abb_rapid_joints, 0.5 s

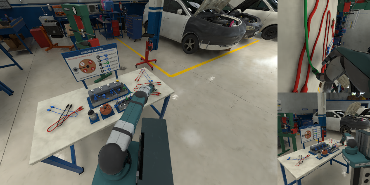R joints 104 84 43 -6 -63, -169 -801 827, -66 -40 -64, 52 -86 0, 19, tips 14 22 124, 15 68 125, 7 43 74. Torso joints 673. Base. Head -85 45. Camera -53 92 1628, 6 -71 -71, -100 -9 0
MoveAbsJ [104.3,83.8,43.2,-6.3,-63.3], vmax, fine, tool0;
g_MoveTo 18.7;
Set_thumb [13.9,22.1,123.7];
Set_index [15.1,68.1,124.9];
Set_middle [6.5,43.5,74.0];
Set_torso [673.3];
Set_base [0.0,0.0,0.0];
Set_head [-85.0,44.8];

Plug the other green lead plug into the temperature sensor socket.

MoveAbsJ [104.1,79.2,49.3,-7.7,-63.0], vmax, fine, tool0;
g_MoveTo 16.7;
Set_thumb [19.0,23.8,124.9];
Set_index [14.9,68.3,124.8];
Set_middle [6.4,43.9,74.4];
Set_base [-0.2,0.0,0.0];
Set_head [-85.1,44.8];
